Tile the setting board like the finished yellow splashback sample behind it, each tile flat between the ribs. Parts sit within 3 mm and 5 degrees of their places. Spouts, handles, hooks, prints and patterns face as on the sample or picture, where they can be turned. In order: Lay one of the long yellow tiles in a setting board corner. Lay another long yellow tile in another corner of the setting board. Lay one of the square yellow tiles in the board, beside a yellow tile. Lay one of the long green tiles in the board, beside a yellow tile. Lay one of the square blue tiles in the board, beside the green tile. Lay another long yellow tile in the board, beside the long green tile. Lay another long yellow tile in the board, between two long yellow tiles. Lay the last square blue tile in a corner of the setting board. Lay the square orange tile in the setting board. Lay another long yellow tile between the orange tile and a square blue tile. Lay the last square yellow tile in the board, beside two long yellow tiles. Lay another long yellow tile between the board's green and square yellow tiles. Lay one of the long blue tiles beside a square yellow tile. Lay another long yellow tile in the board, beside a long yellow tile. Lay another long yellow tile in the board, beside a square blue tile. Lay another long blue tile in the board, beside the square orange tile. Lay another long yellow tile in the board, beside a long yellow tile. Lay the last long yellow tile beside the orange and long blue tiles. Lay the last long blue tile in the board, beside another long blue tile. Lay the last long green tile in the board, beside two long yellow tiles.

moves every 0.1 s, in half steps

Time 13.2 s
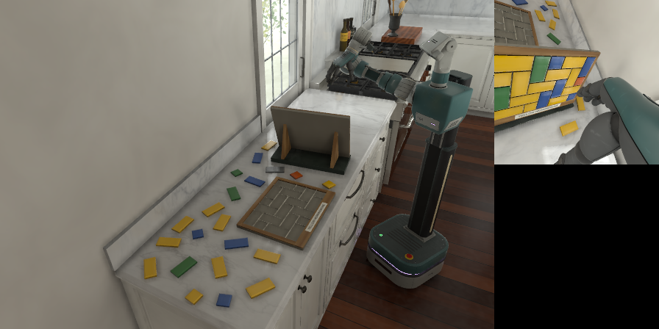C533 R608676695500600500405500469096t515488623i521606624m504606625r487607622l472604602e636679766

Rt502501500i500501499
Rt527518502i501506497m500506499r500502499
Rt554548492i503523488m500519496r499511496l498503498
Rt555575473i504530481m500533488r497525488l495507495
Rt523587456i504526480m500533484r496528484l491514489
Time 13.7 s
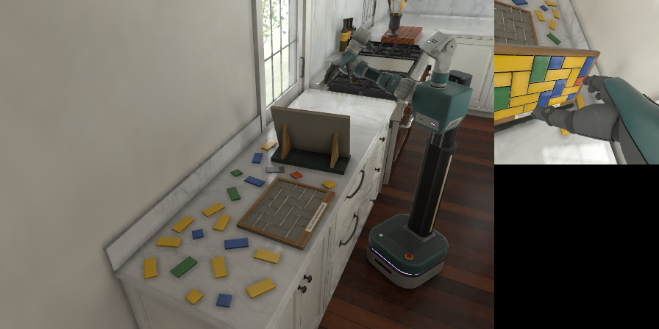C533 R608676695500600500405500469070t577548607i524632609m504634618r485626614l469607600e636679766

Rt488570459m501521486l491515486
Rt477539477m501510491r498510491l493511489
Rt484514493i501500499m500505494r499505495
Rt496499504i501494506m500487510r500498502l499502498
Rt494491512i502485512m500437521r502458520l501485511
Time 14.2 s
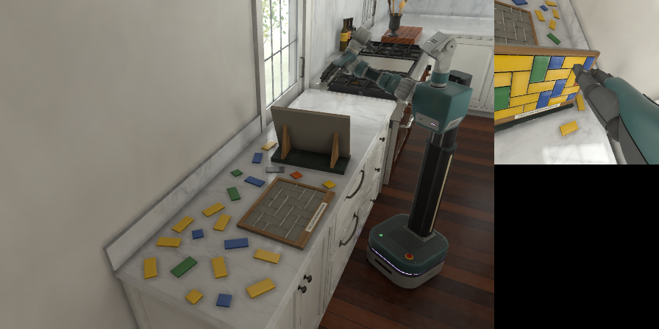C533 R608676695500600500405500469023t558600579i527637604m504640614r483637605l461619590e636679766

Rt487484516i502481515m501398491r506410503l509442513
Rt479480515i502479513m501414446r507407457l516420483
Rt480488506i501486508r504446441l514441453
Ri500491505m500493470l510478458
Rt496498500i500495502m500500493l503499481
